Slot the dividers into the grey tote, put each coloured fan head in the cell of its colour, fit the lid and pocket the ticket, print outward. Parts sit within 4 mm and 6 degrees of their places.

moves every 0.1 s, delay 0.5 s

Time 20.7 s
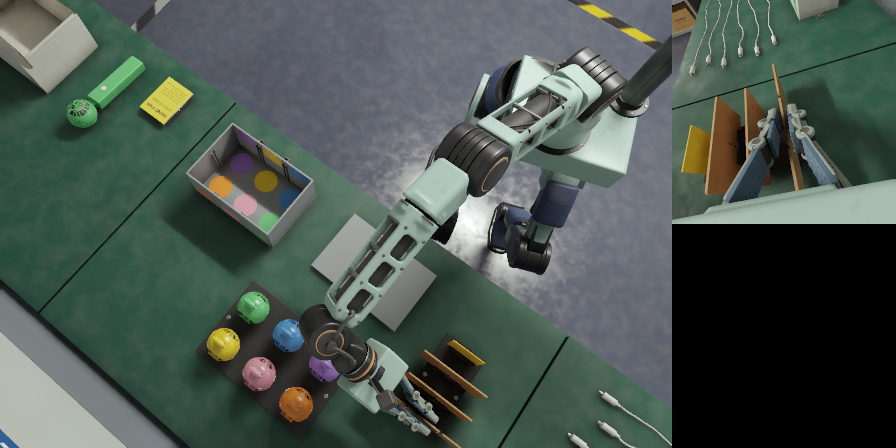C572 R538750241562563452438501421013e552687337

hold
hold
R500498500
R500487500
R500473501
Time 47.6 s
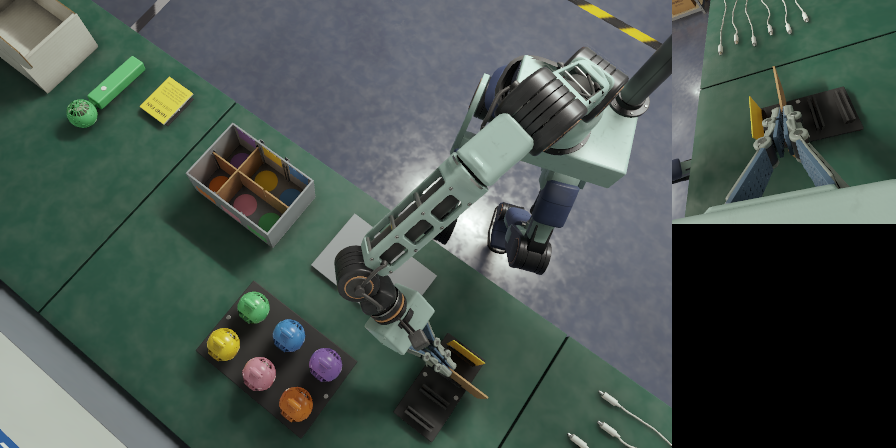C572 R548746264558568455439500421002e571658344

R466488537500518500500
R466490538501518500500
R465492538501519500500
R465494538501518500500
R465495538500518500500
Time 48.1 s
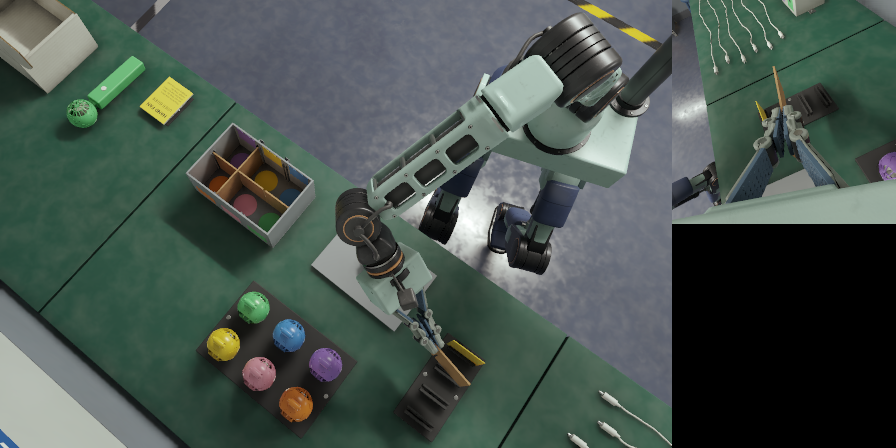C572 R537729277543568440419500441002e577645358

R465496538500518500500
R465497539501519500500
R466498538501518500500
R465498538500518501500
R464499539500519500500
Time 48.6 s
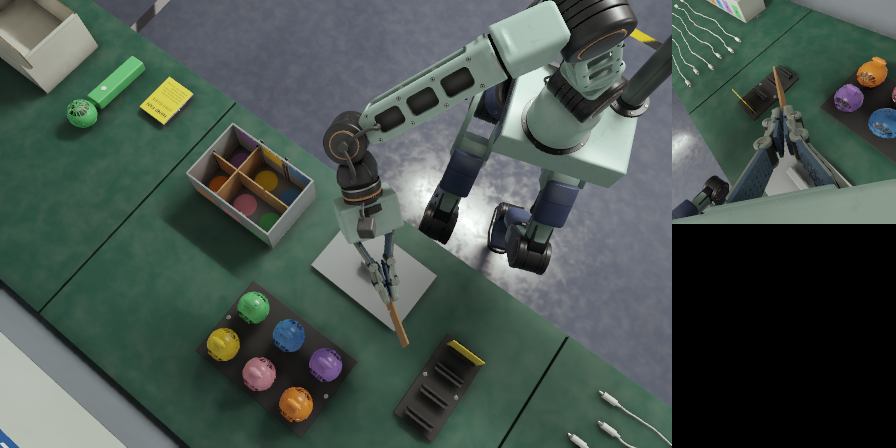C572 R518724298520568429404500473002e580639368

R464499539500519500500
R465499539501518500500
R465500539501518501500
R464500540501519501500
R464501539500518500500
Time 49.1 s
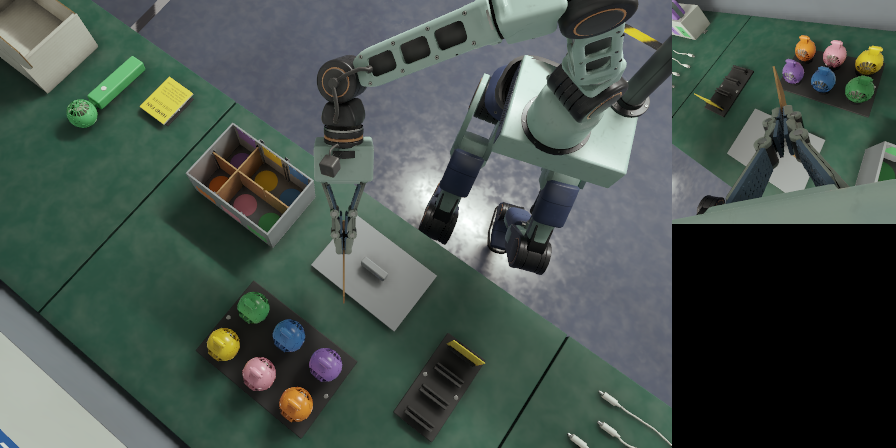C572 R499723319495568426400500507002e581637374

R465502539500518500500
R467503537500517500500
R475504528501513501500
R483505518501508501500
R492503509500504500500
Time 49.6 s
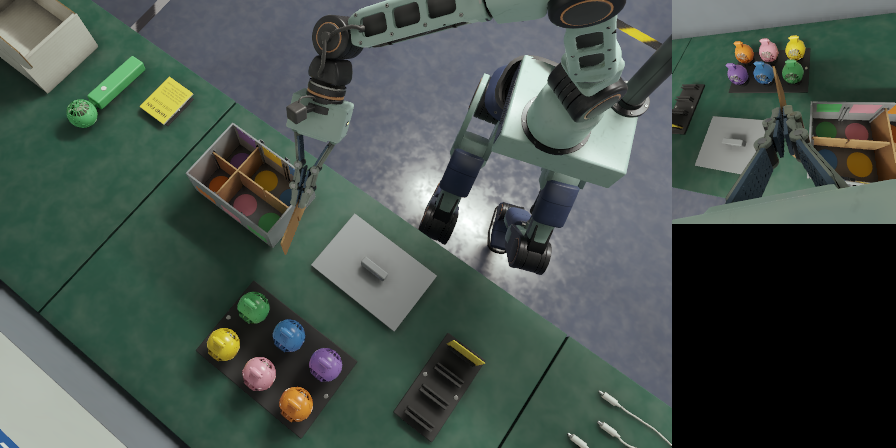C572 R482723339473568432407500537002e579638377

R498501503500502500500
hold
hold
R501501497503499498500
R501502496506499496500
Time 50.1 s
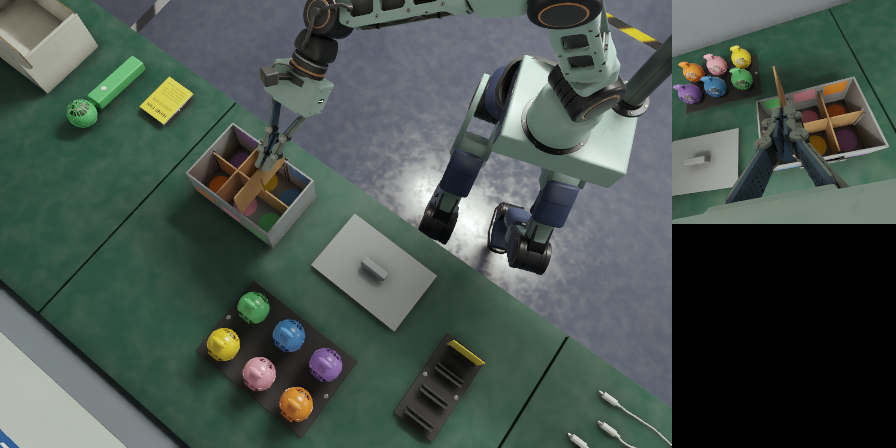C572 R466725356456568442420500560002e574640378

R500505497505500497500
R500506499
R499505499
R499504498
R499506498
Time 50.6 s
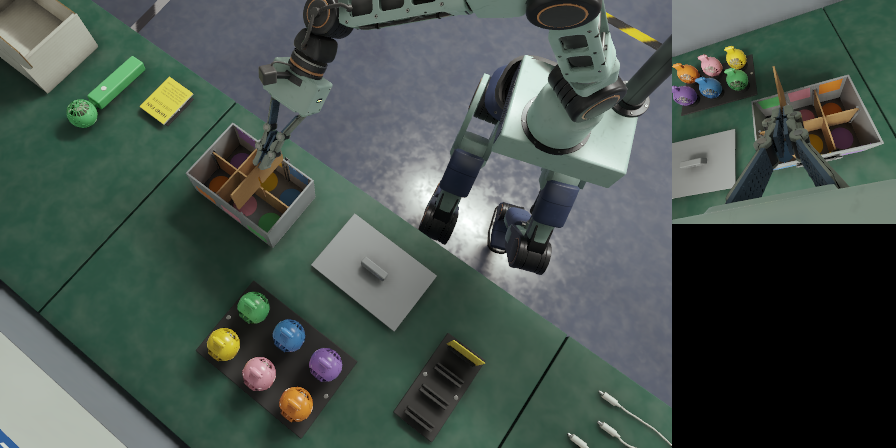C572 R466725356457571444421500561002e574640377

R500508499499500501500
R501513502496500503500
R503516504494500504500
R502517503496500503500
R501516501
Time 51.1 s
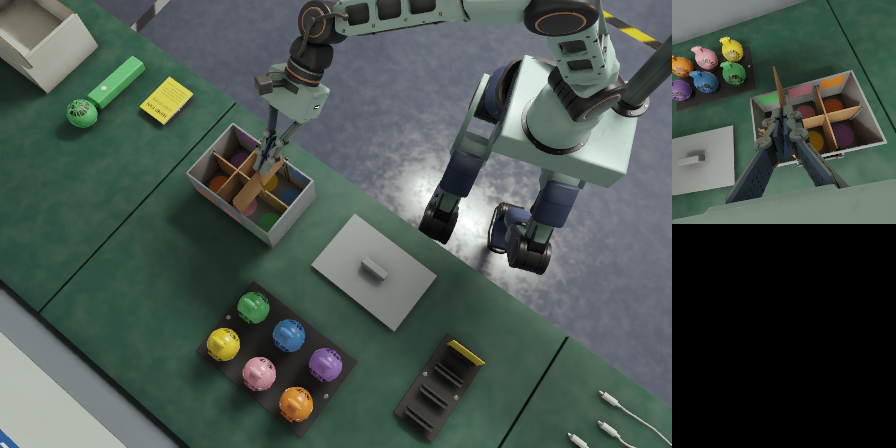C572 R466727355458573446421499561002e573641376

R500518500
R500520500
R500522500
R500522500
R500519500
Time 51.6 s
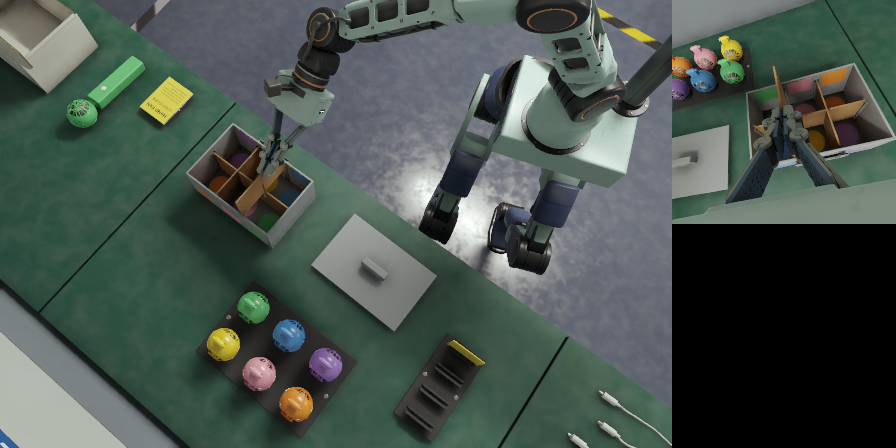C572 R467735356455568442421499561002e570643378

R500516501
R500512501
R500507500
R501503499
hold
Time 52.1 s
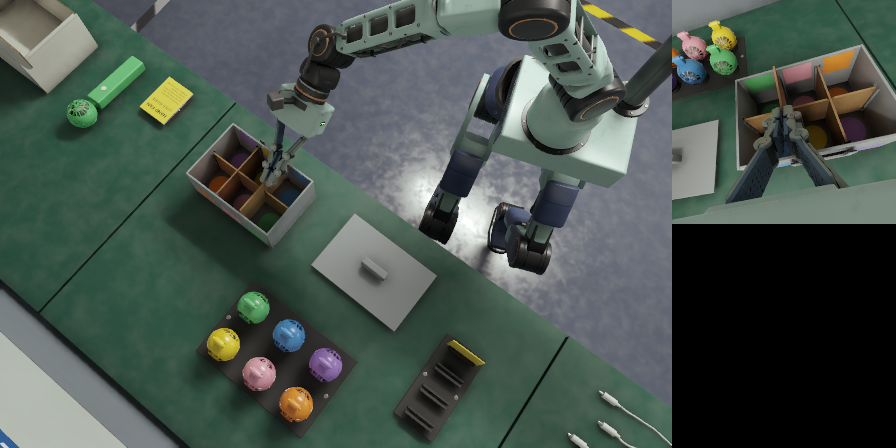C572 R466746356455568442421499561002e565646377

R500501500
hold
R500501500500500500510
hold
hold
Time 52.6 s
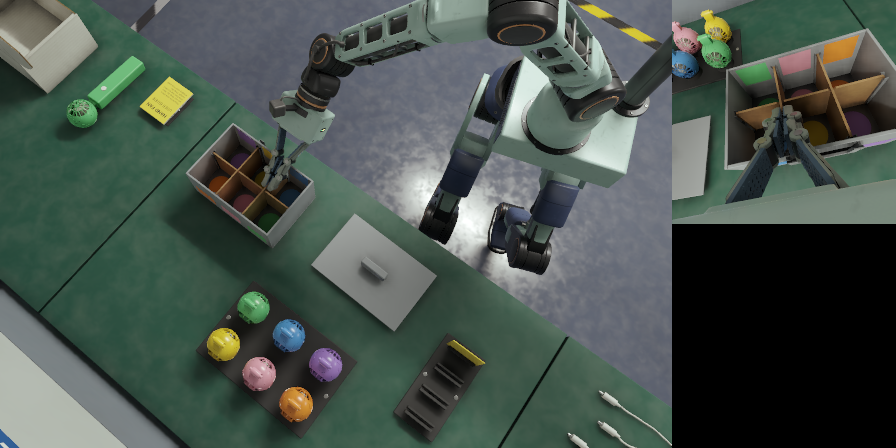C572 R467750356454567442421499561002e563648377

hold
R500496500
R499480500
R499465496
R498469478501500499500
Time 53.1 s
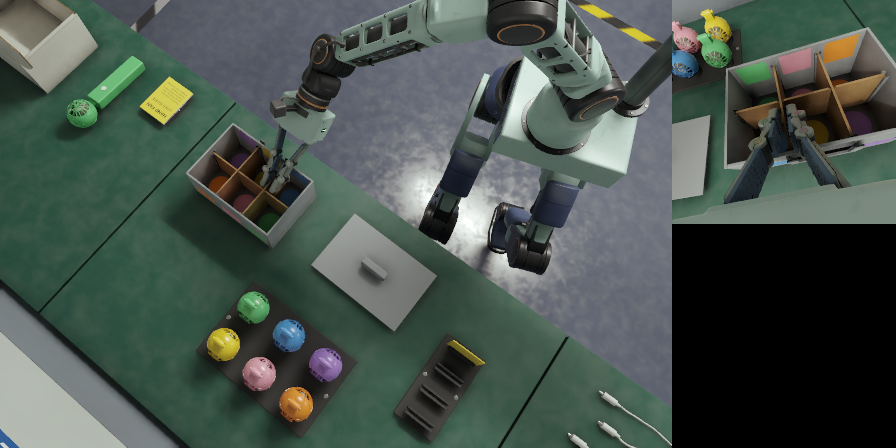C572 R467751356454567442421499561016e563648377

R495483457
R494493445501500499500
R494498445501500499536
R494499444
R494500445501500500500
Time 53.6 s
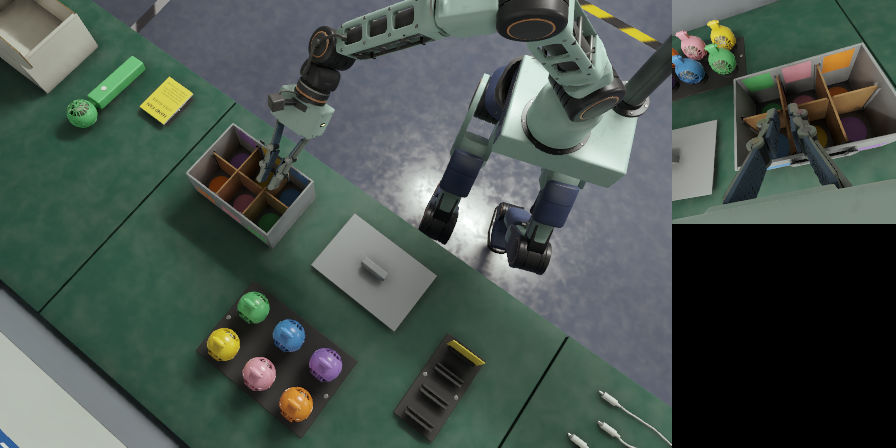C572 R466741355454567442421499561016e569644376

R494500443501500499500
R494501445
R494504446501500500500
R495505450501500500500
R496507461
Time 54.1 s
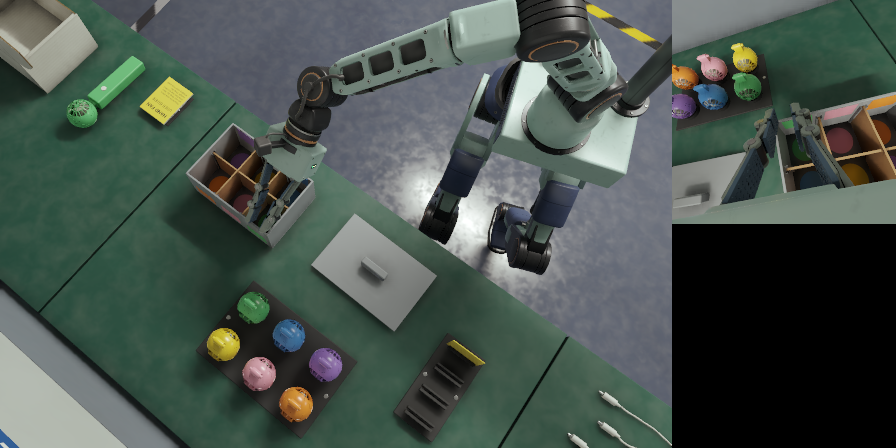C572 R463738329456569443421500561028e570645367

R497508477
R498505489
hold
hold
hold
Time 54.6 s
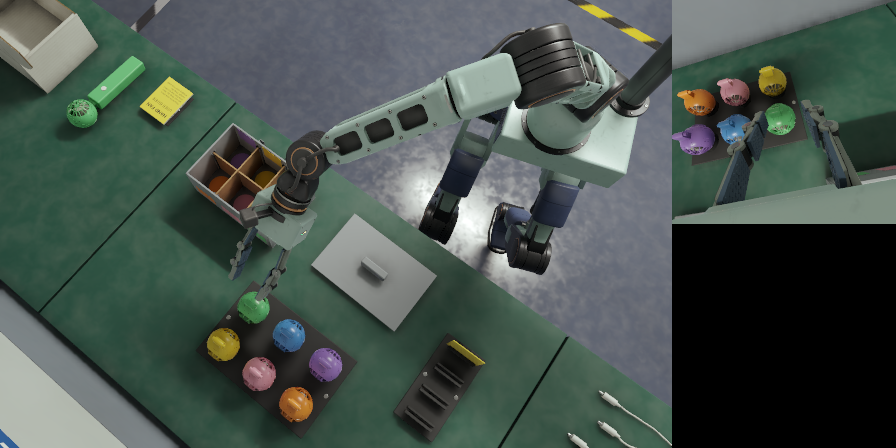C572 R460739299457571445421500561052e568653353

R500505500500500499487
R500511501
R499513501
R499511500
R500506500
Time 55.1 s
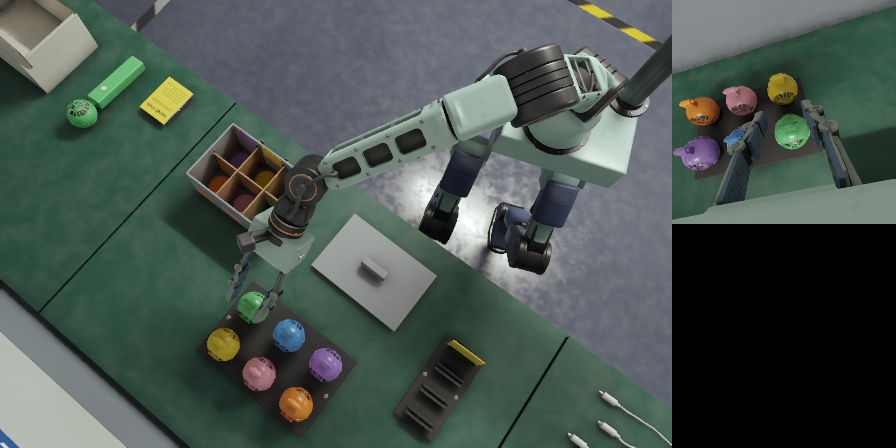C572 R459741292457571444421500561052e567656350

hold
hold
R500500500500500500484
hold
hold
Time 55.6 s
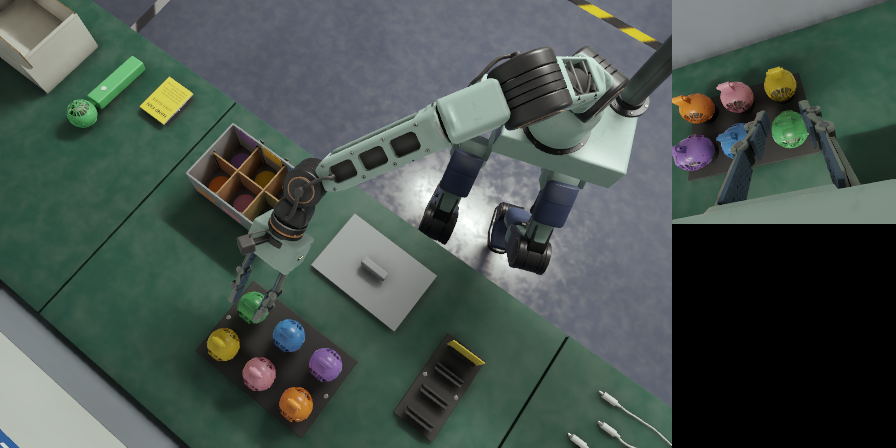C572 R459746292458572444421500561041e565658349

hold
R500498500
R500488500500500500495
R500476501
R501464505
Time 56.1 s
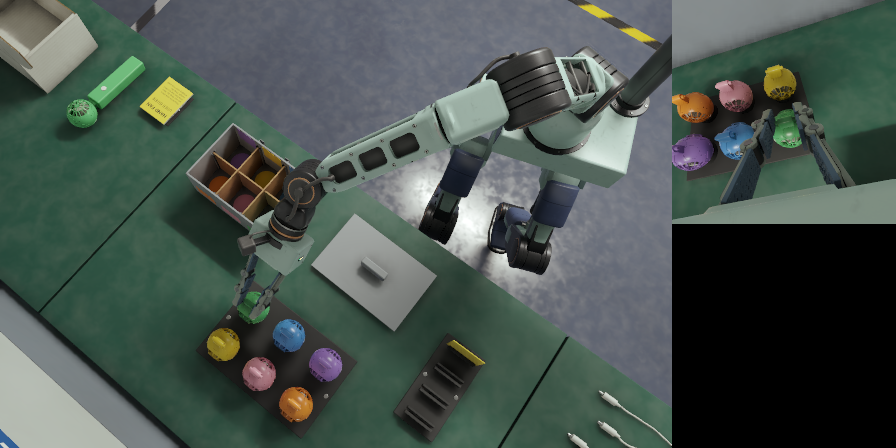C572 R459746292458572444421500561028e565658349

R501458512
R502459524
R503467534
R504476543
R505484548
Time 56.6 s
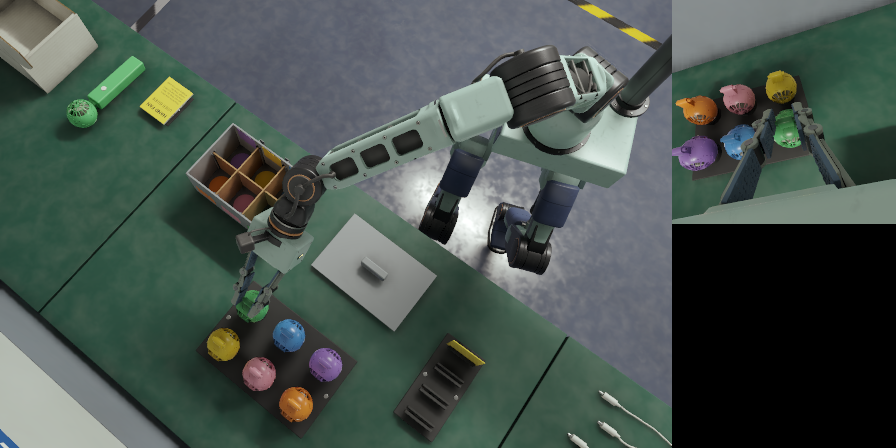C572 R459741293458571444421500561027e567656350

R505491548
R505495548
R505498549
R504501545
R503504534
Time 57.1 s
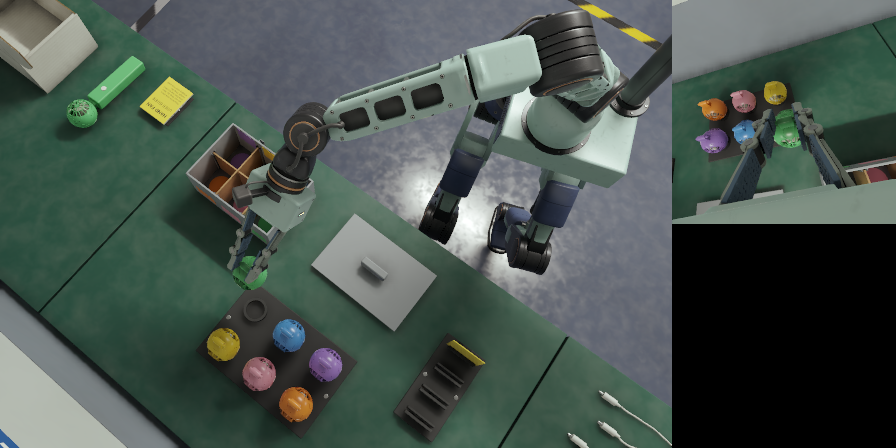C572 R461721310457571444421500561027e574645360

R502506520
R501504509
hold
hold
hold
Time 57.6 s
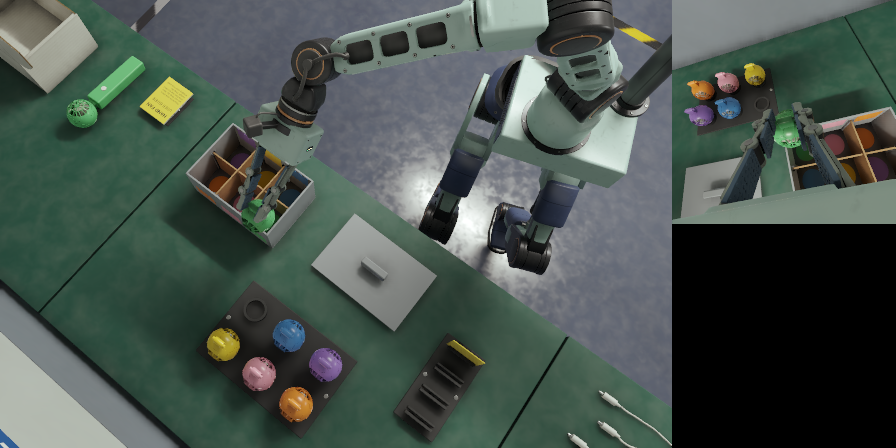C572 R464720335457571444421500561027e576641370

R500510500500501500500
R501520500500501501500
R501526499
R501528500
R500531500
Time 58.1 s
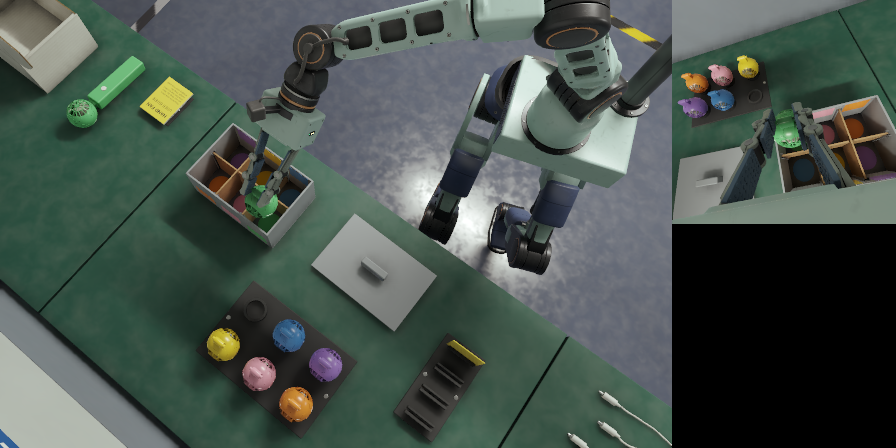C572 R464721339458572445421500561027e576641370

R500531500
R500529500
R500526500
R500519500
R500511500
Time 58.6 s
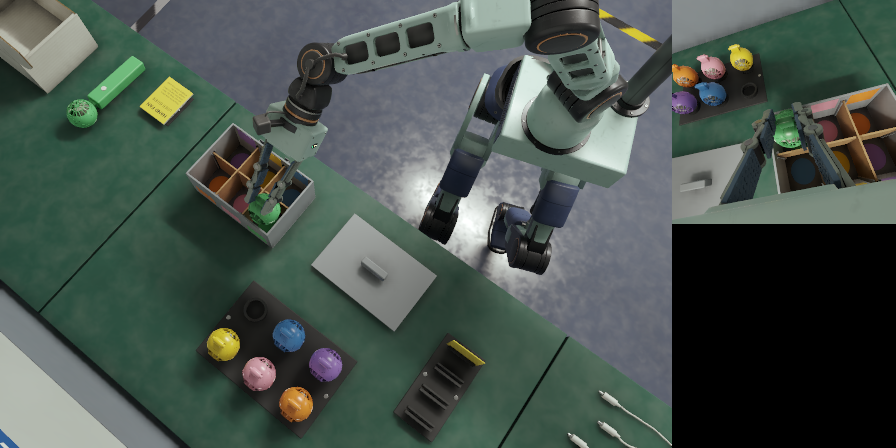C572 R464735339457571445421500562027e571644369

R501506500
hold
hold
hold
R500500500500500500510
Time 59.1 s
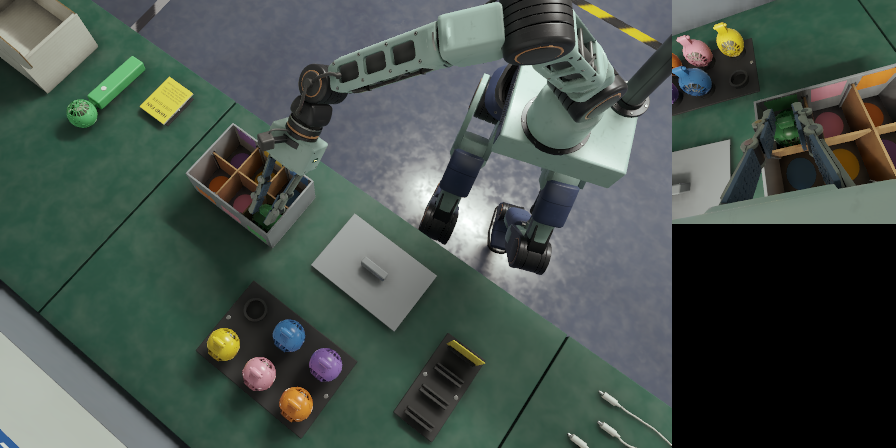C572 R464747339457571445421499562027e567647369

R500500500500500501507
hold
hold
R500497500
R500484500
R501471496
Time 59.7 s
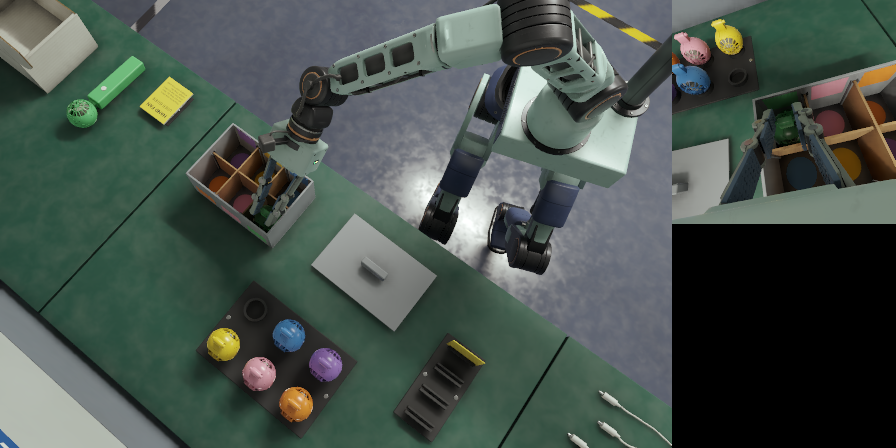C572 R464748339457571445421499562030e566648368

R505473479
R508483459500500499500
R510492448
R511497447500500500518
R512499447500500500500
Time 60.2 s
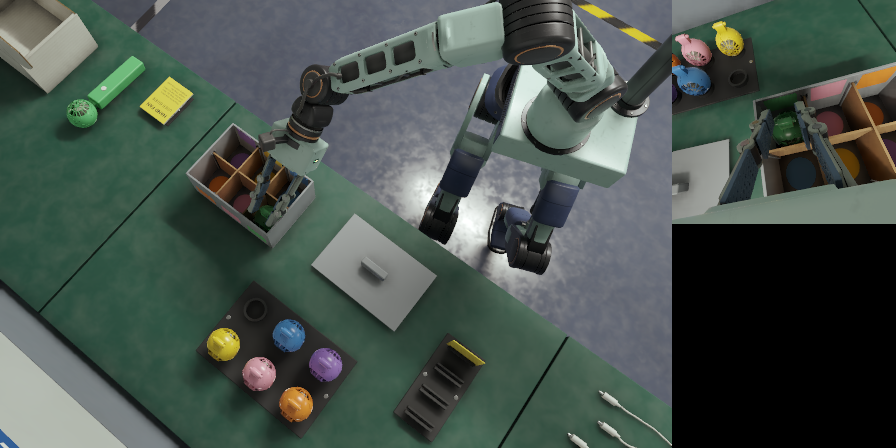C572 R464745339456571445421499562034e567647369

R512501446
R511502447
R511502448
R512505449
R511507453500500500500
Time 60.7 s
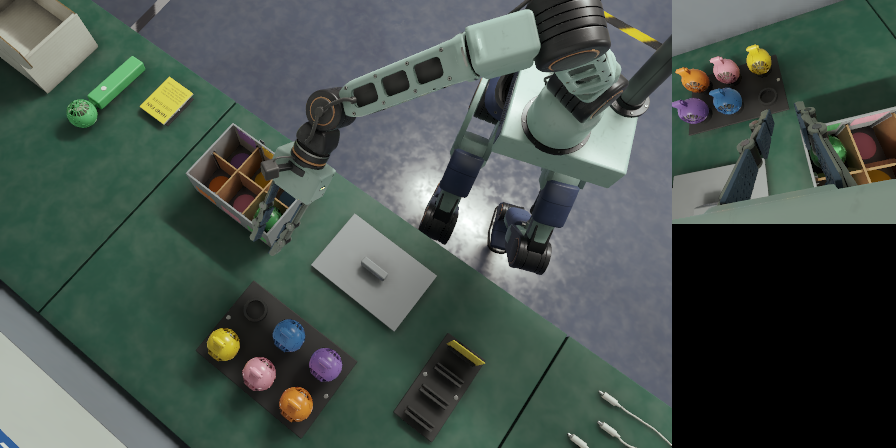C572 R468736318456571445421499562035e575644363

R507509466
R504510479
R502507491
hold
hold
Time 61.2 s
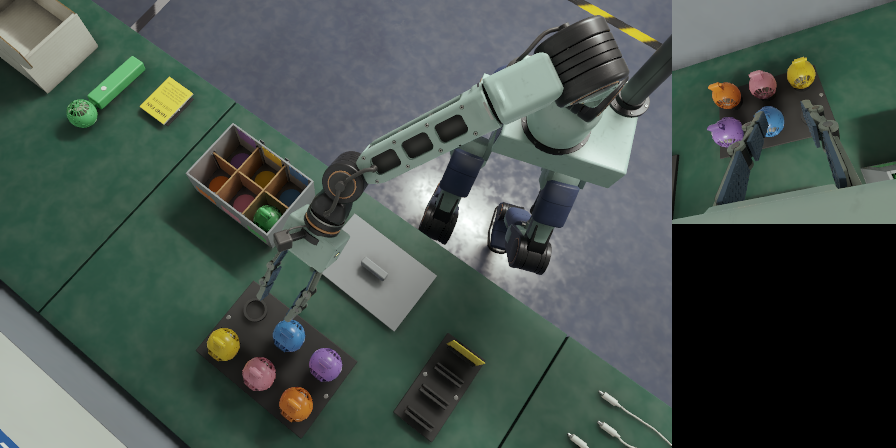C572 R475738287457572445421500562052e579648349

hold
R500506500500500500487
R500511500
R500512500500499500500
R500510501
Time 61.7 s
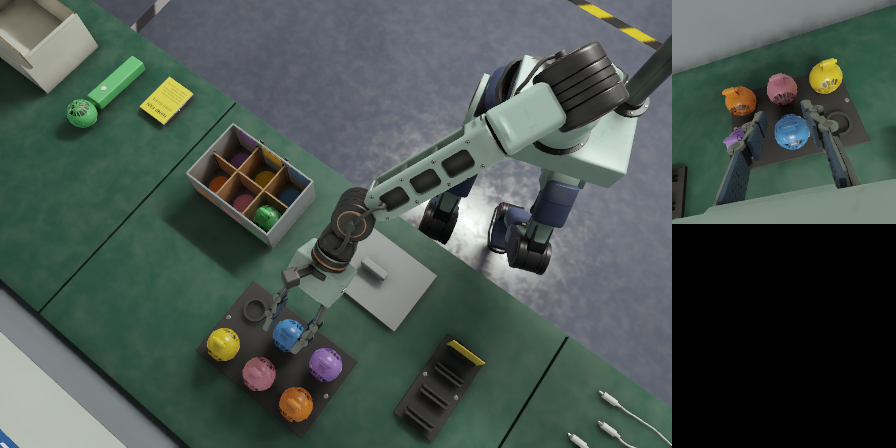C572 R477741279457572445421500562052e579650346

R500506501
hold
hold
R500500500500500500484
hold
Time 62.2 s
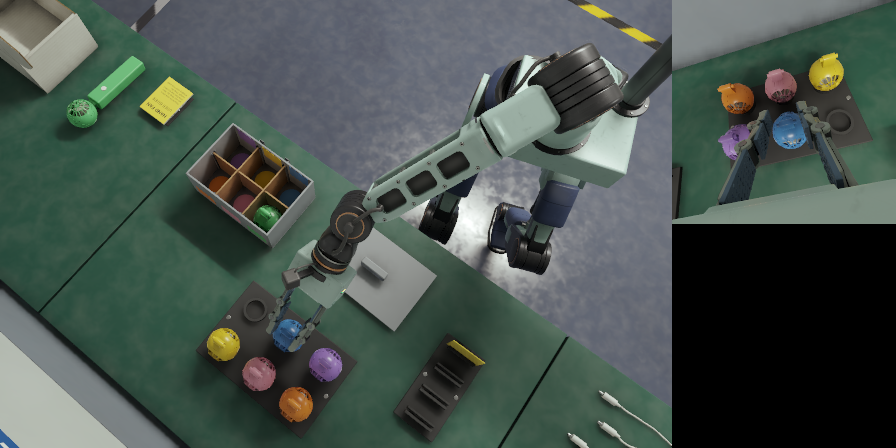C572 R477745278457571445421500561040e577651346

hold
hold
hold
hold
R500498500500500500495
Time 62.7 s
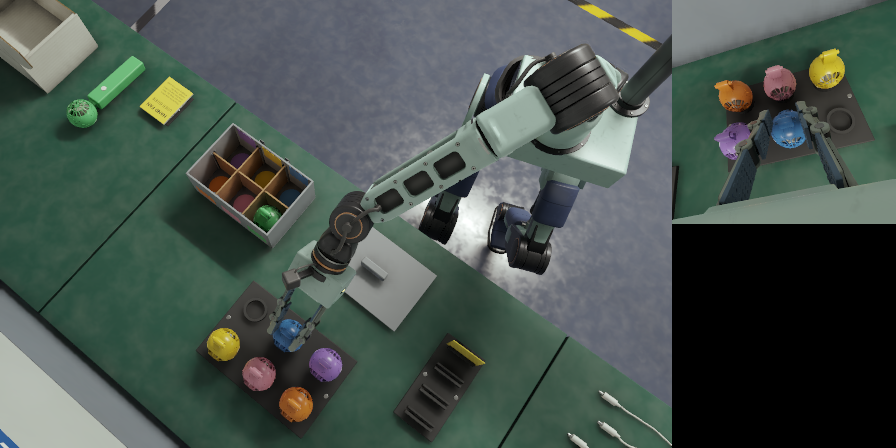C572 R477747279457571445421500561029e576652346

R500488500
R500476501
R500464508
R499459518
R498463531
R498471540
R498479547
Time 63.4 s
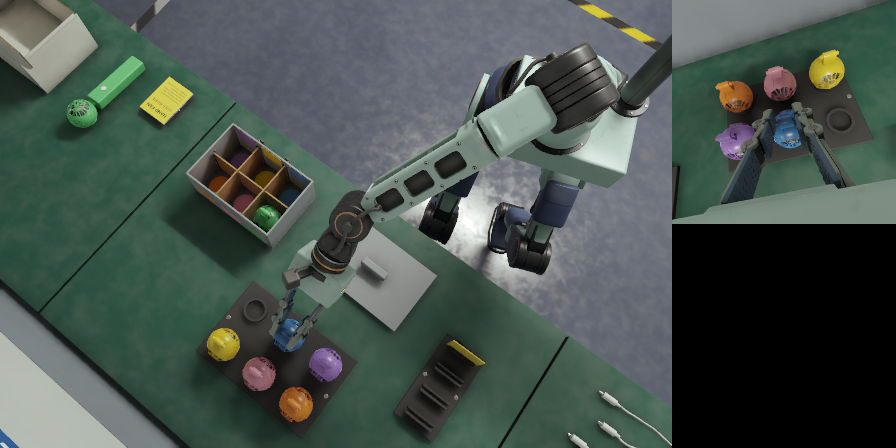C572 R477743279457571445421500561027e579650346

R499485549500500499500
R498489551
R498492552
R498495551
R498497551
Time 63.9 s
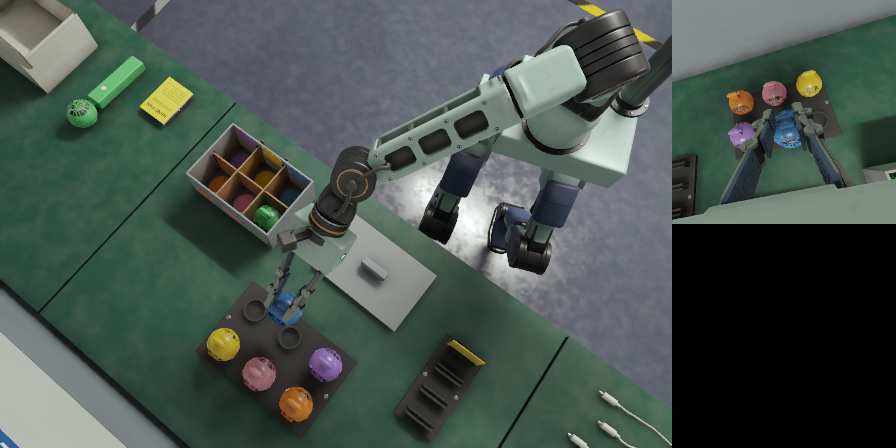C572 R476725294457571445421500561027e585641357

R498498552
R498499552
R498501551
R499503547
R499504535
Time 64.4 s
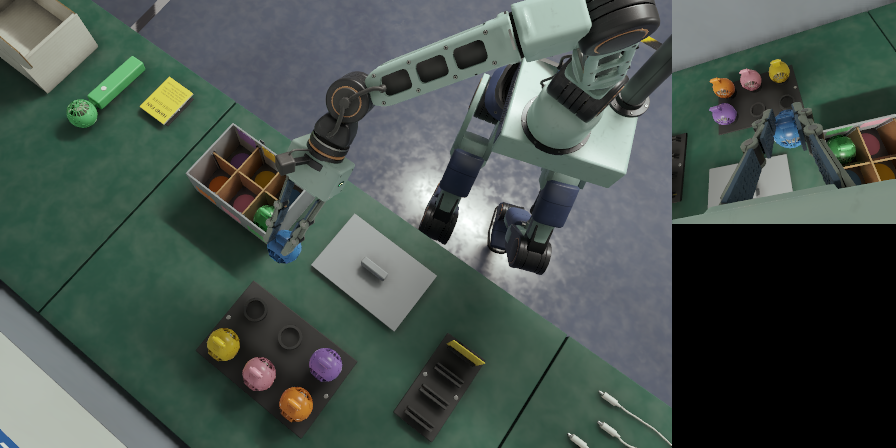C572 R476720322457571445421500561027e586636369

R499505522
R499504510
hold
hold
hold
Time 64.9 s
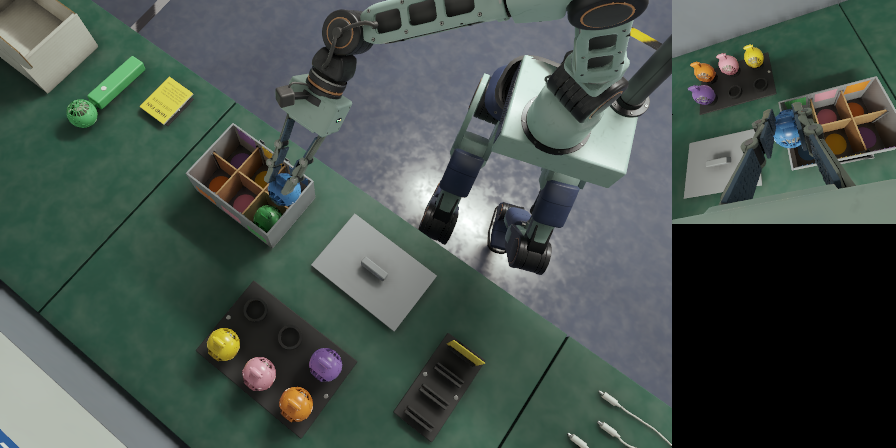C572 R475720347457571445421500561027e585636375

R501510500
R501520500500501501500
R501527500
R501528500
R500530500
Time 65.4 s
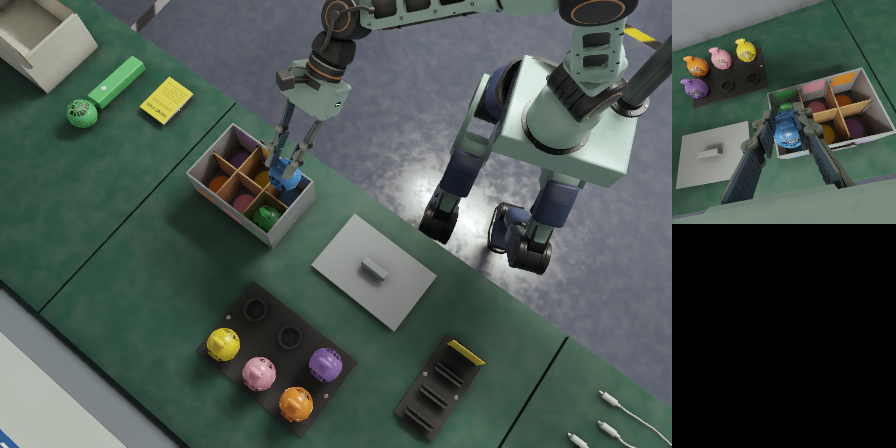C572 R475722353457572445421500561027e583636376

R500531500500500500500
R500530500
R500525501
R500519500
R500512500
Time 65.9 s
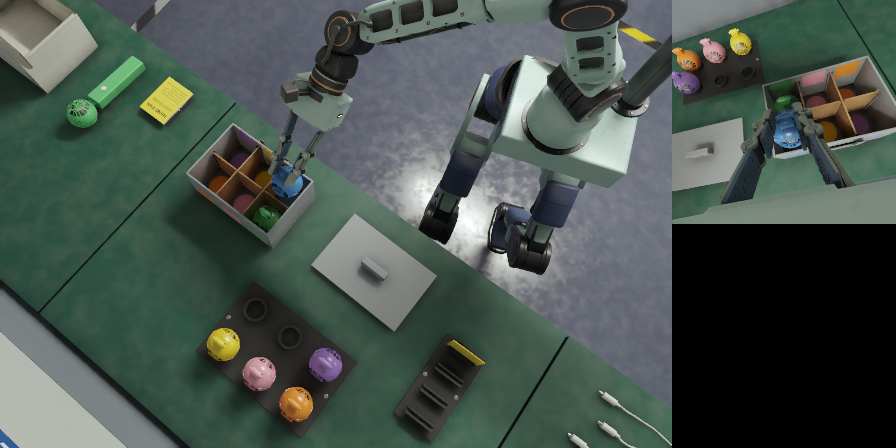C572 R475732353456571445421499562027e580638375

R500506500
hold
hold
R500500500500500500510
R500500500500500500507
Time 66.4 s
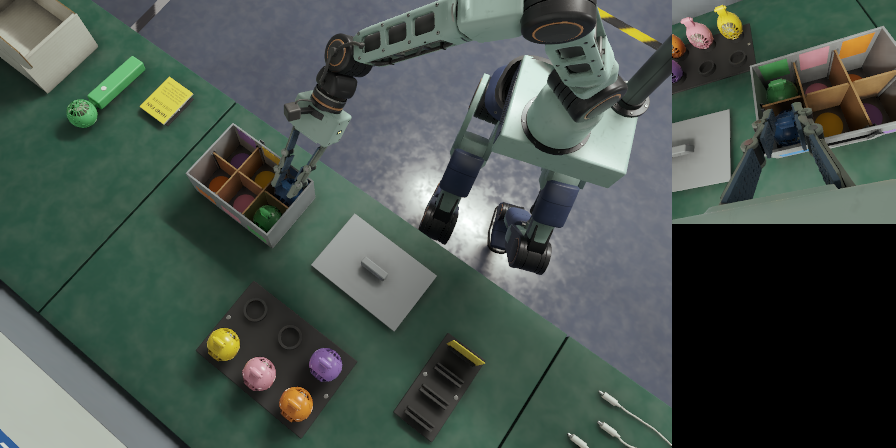C572 R475746353456571445421499562027e572642373

hold
hold
R500497500
R500484500
R499471496
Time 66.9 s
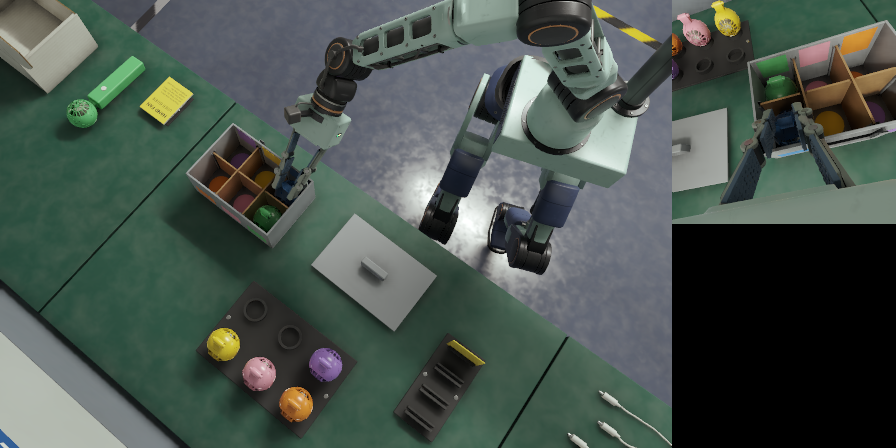C572 R475748353456571445421499562031e571643373

R493473480499500501500
R486485462
R482494451499500501500
R482497450498500501518
R481498450498500501500
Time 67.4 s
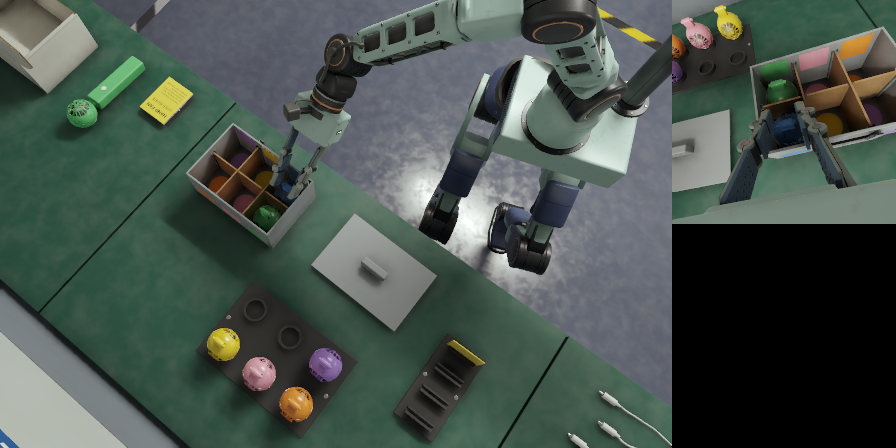C572 R475743353456571445421499562034e573642373

R481499449498500501500
R481500449
R482500451498500502500
R482501451
R482502451498501502500
